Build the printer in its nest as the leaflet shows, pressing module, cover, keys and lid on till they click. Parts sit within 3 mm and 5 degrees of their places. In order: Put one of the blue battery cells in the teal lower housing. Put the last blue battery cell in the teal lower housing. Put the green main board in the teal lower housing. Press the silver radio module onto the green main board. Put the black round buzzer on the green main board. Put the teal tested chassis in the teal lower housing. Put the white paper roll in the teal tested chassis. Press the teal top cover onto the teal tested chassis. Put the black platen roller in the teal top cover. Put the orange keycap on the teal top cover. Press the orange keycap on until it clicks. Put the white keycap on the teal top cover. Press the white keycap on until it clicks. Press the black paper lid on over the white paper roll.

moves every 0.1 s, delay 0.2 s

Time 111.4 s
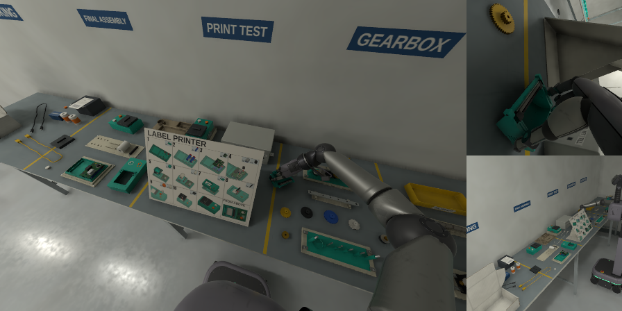C550 R554645346488594532406500465053t513494605i512583606m505537558r492534551e593586273

Rt500520503m500500497r500500498
hold
hold
R498492499i502480502m500501499r500501498
R498480499
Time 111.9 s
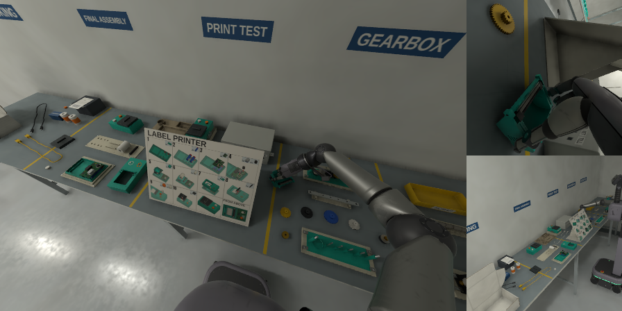C550 R555645346488594532406500465053t512494605i512582606m505537554r492534549e593586273

R498462500
R499446500
R499432500m500500499r500501499e505475498
R499425499
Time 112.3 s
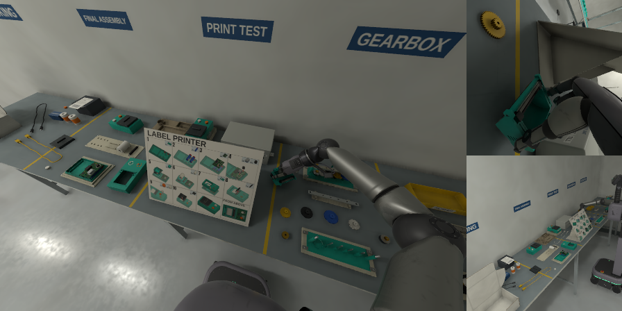C550 R554634346488594532406500465053t512494605i513582606m505538553r492535547e595580272

R499423499
R498423499
R498422499
R498422500e491469506
